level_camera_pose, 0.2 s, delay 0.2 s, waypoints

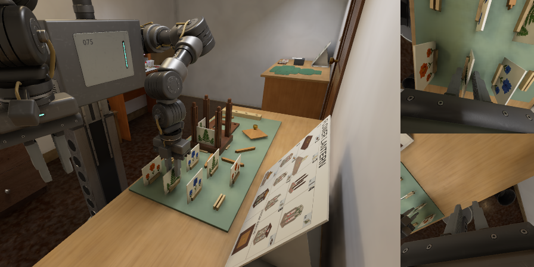R -250 226 305, 0 100 0, -69 0 -73, 22. L -93 444 584, -1 100 0, 88 1 -47, 22. Base. Camera 1312, 0 46 89, 100 1 0
R438557326500600500431500427022 L477611396499600500588501453022 B500500500

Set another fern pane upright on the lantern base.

R438557326501600500431500427022 L477611396500600500588500452000 B500500499
